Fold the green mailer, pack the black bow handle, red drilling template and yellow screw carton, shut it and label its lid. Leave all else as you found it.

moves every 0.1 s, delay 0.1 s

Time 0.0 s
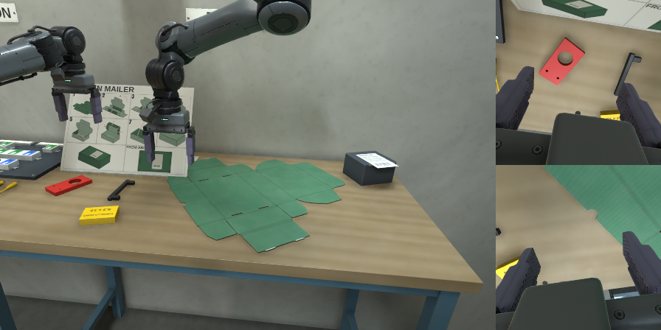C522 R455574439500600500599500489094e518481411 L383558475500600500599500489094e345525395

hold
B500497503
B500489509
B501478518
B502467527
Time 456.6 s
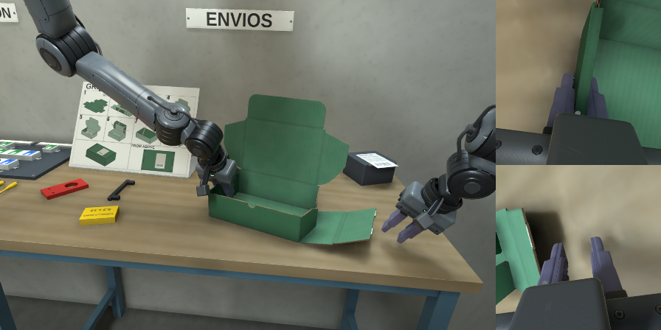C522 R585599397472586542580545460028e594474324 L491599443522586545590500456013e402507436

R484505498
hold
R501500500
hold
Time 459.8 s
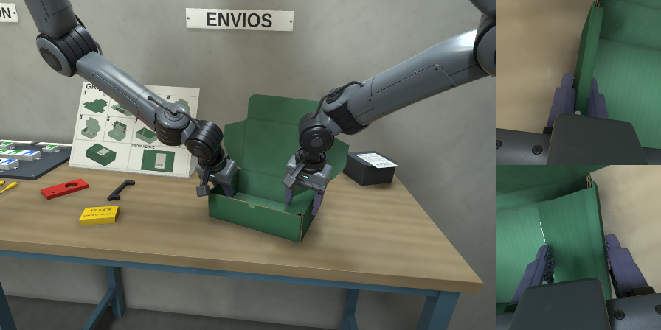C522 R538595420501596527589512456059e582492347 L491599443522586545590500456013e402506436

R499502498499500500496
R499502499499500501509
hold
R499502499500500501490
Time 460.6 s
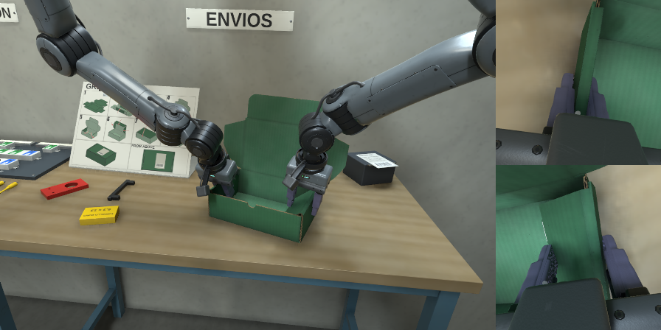C522 R539595419502596527589511456050e582492347 L491599443522586545590500456013e402506436

hold
hold
hold
R499502499
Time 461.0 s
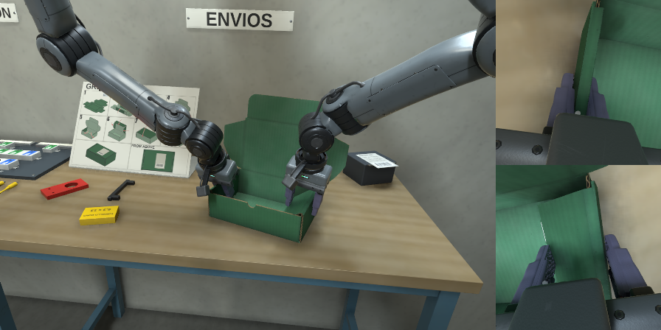C522 R538595420501596527589512456059e582492347 L491599443522586545590500456013e402506436

R500502499500500501497
hold
hold
R500504499503500499490
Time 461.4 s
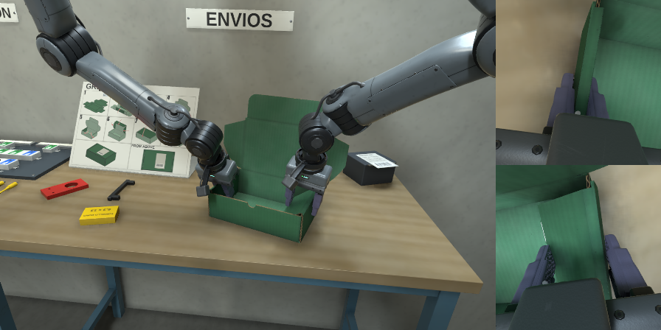C522 R538595420501596527589512456057e582492347 L491599443522586545590500456013e402506436

R502508499506500499490
R501510498508501500490
R503511498510501501490
R501510498511501502490
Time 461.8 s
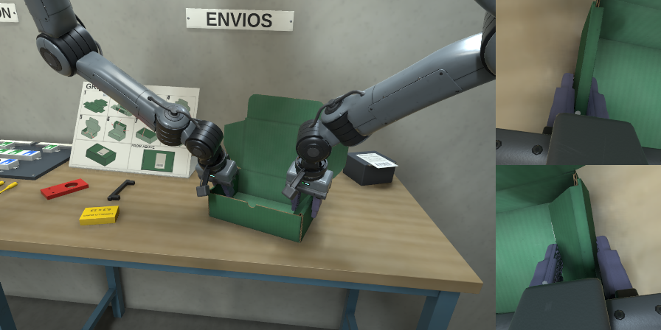C522 R541597419508593535589509456040e582492345 L491599443522586545590500456013e402506436

R502509497510501501490
R499506497506500501500
R498504498
hold
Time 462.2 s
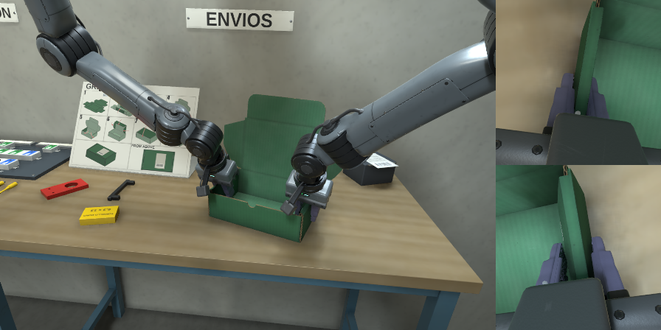C522 R542599418512589545589510456030e581493342 L491599443522586545590500456013e402507436

hold
R500500499500500500500 L500500499500500500500
hold
R500500500500500500503
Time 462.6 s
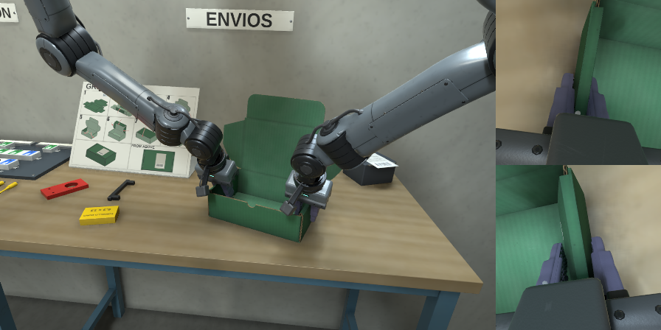C522 R541599418513589545589510456030e581493342 L491599443522586545590500456013e402507436

L501500501
hold
R501502500501500499490 L500501500
R503503499504500497490 L501503499
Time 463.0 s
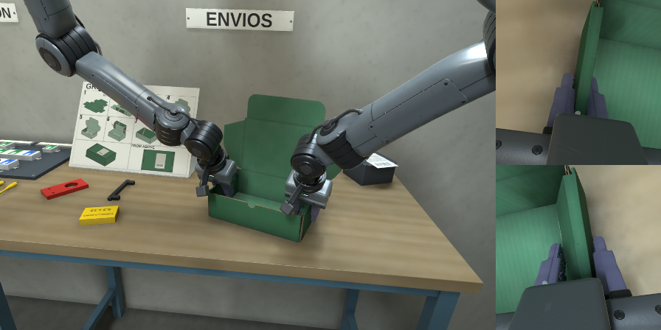C522 R541599418513588545589510456033e581493342 L491599443522586545590500456013e402507436

R505504498504500495490 L501504499
R508503498502500493500
R508502499501500494500
R504501499500500497490 L500505499
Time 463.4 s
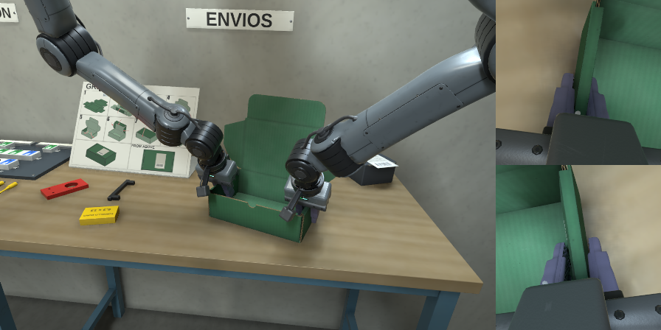C522 R543600417520587546590502457024e580494342 L491599443522586545590500456013e403507436

R504501499500501497490
R504501499500500495490
R502501499500500493492
R503501499500500492492
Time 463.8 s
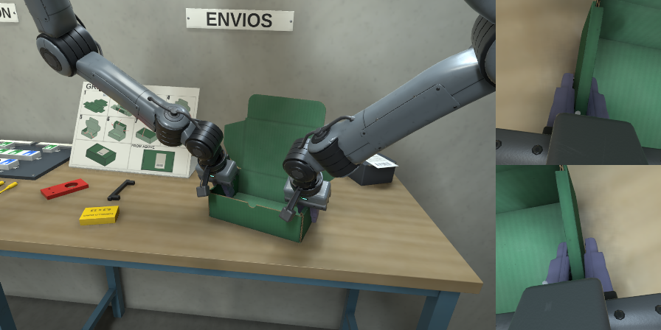C522 R544600417524586544590498456017e579495343 L491599443522586545590500456013e403507436

R502501499500500492491
R500501499499500494493
R499501499499500498492
R498502499500500505492
